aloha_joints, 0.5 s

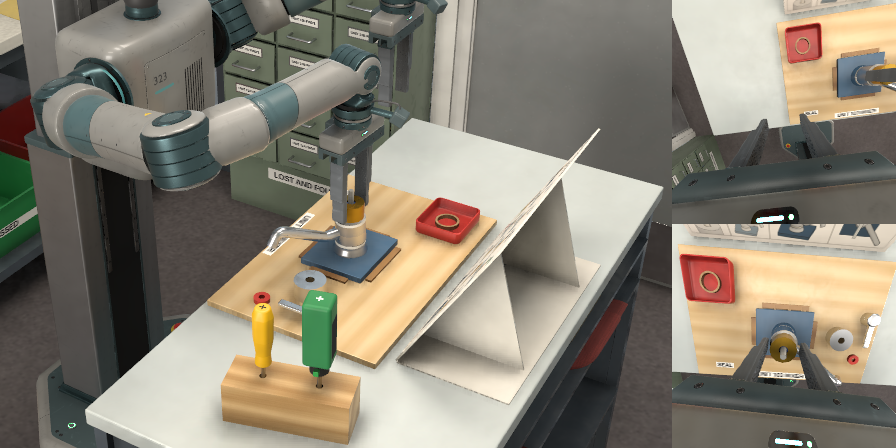R joints 108 27 -92 105 -73 92 -98, 554 -83 113, 0 0 -100, -7 -100 0, 57. L joints 119 38 -89 111 -62 99 -104, 500 168 210, 0 0 -100, 1 -100 0, 58. Torso joints 596. Camera 1344 -1508 1150, -42 72 -55, 86 51 1
[2.078, 0.669, -1.561, 1.938, -1.083, 1.721, -1.818, 0.46, 1.882, 0.475, -1.602, 1.833, -1.277, 1.602, -1.713, 0.45, 0.596]

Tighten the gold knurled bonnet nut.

[2.079, 0.669, -1.561, 1.938, -1.082, 1.722, -1.818, 0.46, 1.810, 0.469, -1.502, 1.831, -1.323, 1.688, -2.711, 0.45, 0.596]
